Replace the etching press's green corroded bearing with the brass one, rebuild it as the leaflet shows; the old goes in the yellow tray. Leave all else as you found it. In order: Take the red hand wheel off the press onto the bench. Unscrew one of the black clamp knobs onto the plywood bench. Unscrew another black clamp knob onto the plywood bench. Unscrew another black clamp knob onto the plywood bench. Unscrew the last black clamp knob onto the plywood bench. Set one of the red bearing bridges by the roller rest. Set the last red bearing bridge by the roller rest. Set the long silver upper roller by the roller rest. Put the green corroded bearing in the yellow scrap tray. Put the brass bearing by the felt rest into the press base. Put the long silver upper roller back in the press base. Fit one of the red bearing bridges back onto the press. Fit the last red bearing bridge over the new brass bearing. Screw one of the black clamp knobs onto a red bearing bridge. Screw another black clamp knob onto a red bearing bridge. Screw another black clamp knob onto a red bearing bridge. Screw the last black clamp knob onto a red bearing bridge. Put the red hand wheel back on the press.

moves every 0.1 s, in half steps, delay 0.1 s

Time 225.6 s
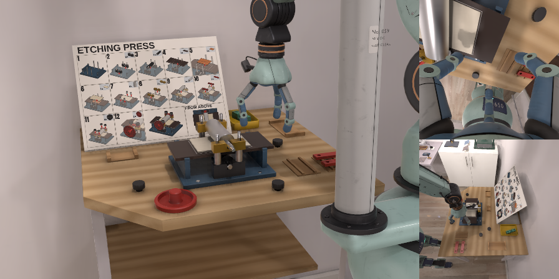C523 R533598502499600498600501503102t500441646i551529647m449529647e566469456

R593532487502520499500
R592536488501520497500
R592538488501520497500
R588538490502520499500
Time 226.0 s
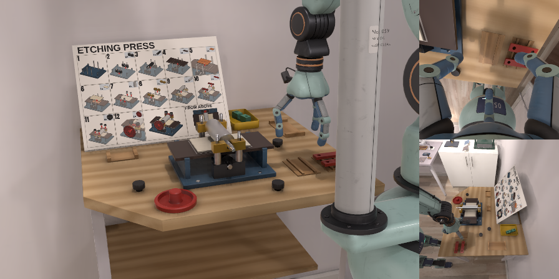C523 R554606499499600499599501487102t500441646i551529647m449529647e573469458

R582534490502518499500
R565528492501514497500
R543520493501508497500
R522510496502504499500
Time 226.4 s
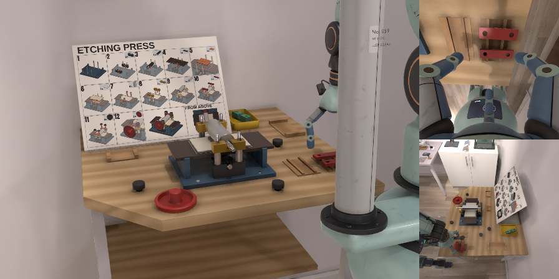C523 R570613497499600500597501475102t500441646i551529647m449529647e578471463

R508504498500502500500
hold
hold
hold
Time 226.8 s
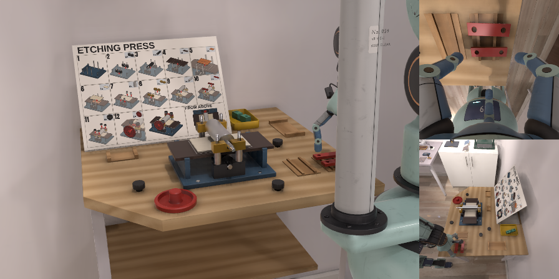C523 R572614497499600500596501474102t500441646i551529647m449529647e578471463

R500510500
R500520500
R500532500501498497500
R499538498
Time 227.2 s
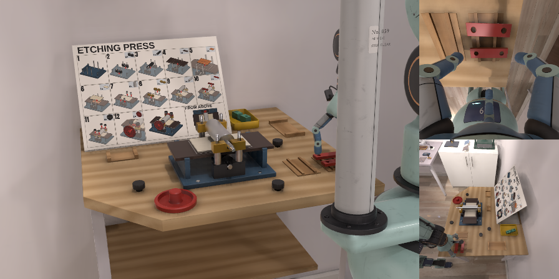C523 R572617497499600500597500474102t500441646i551529647m449529647e577474467

R499532498
R500522500
R500510500
hold
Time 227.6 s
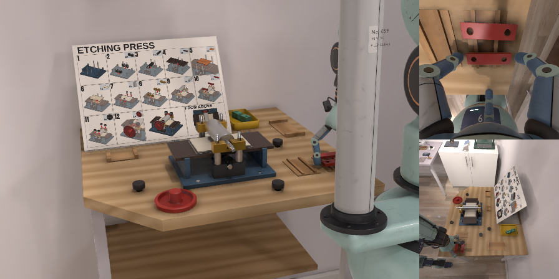C523 R572623497500600500597500475102t500441646i551529647m449529647e576477472

hold
R500500500t500514500i490494500m510494500
Ri489494500
Ri490494500m510494500
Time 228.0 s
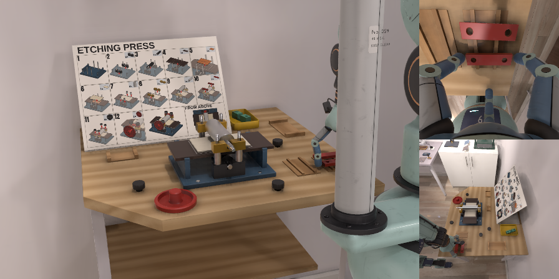C523 R572623497500600500597500475086t500450647i545526647m455526647e576477472

Rt500493500i501500500m510494500
Rt500497500i495495500m504498500
Rt500504500i489492499m508496499
Rt500511499i483490497m511494497
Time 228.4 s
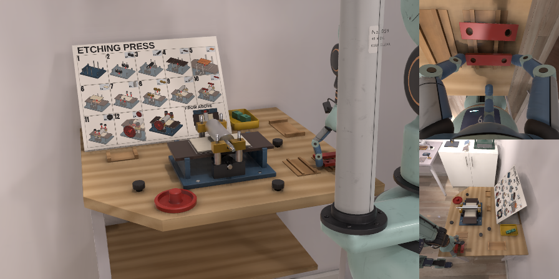C523 R572623497500600500597500475080t500447647i542525647m463521647e576477472

Rt500512499i486491497
Rt500517498i485486497m511493497
Rt500518498i487484497m508495498
Rt500517498i488483497m505497499
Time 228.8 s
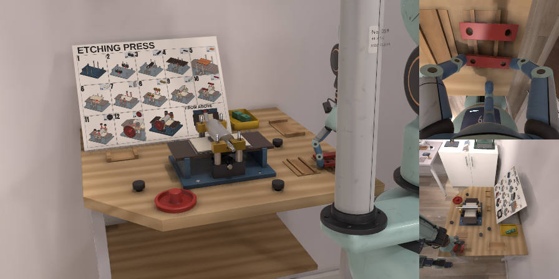C523 R572623497500600500597500475066t500450647i537528646m477513643e576477472

Rt500515498i488481497
hold
R498496501
R497488504i488479496
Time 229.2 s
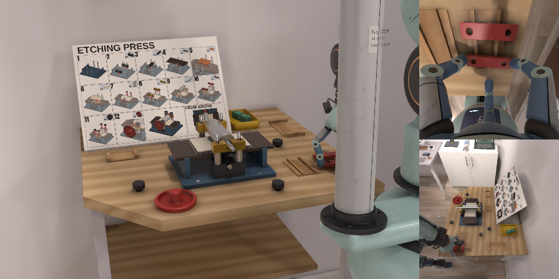C523 R572623497500600500597500475065t500450647i537528647m478513643e576477471

R487472501
R471454494
R448440487
R426436484
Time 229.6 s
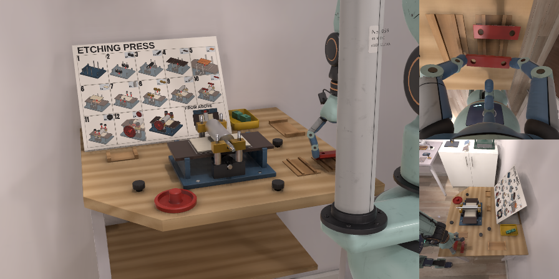C523 R563612495500600501597500475065t500449647i538527647m478512643e574471462

R415440483
R409444481i488479496
R408448479
R404450479
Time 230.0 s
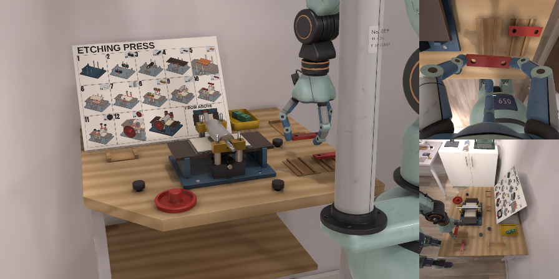C523 R546601491501600501597499475066t500449647i538526647m478512643e570466450

R402456480498502501500
R400460480
R399466479i489479496
R397472478
